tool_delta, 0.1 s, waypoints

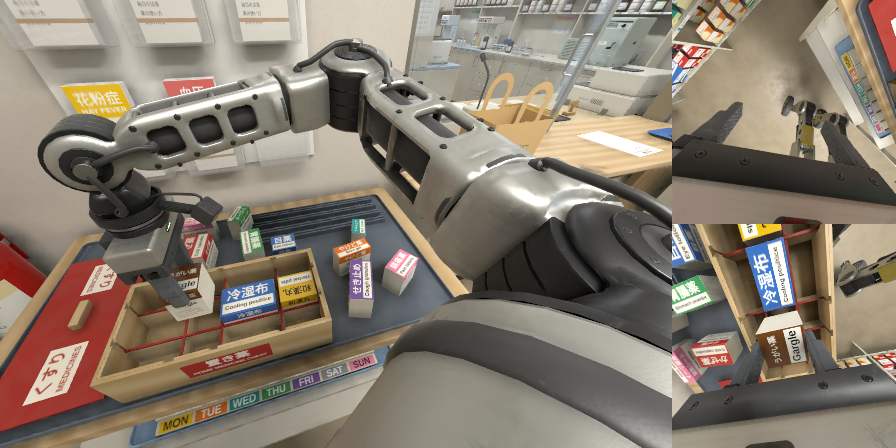R -236 312 228, 1 100 1, 28 0 -96, 55. L -422 270 -163, 0 100 0, 56 0 83, 110. Base. Head -46 41. Camera 466, 0 65 76, 100 0 0

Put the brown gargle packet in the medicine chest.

R499500521500500500498 L500500500 E502500
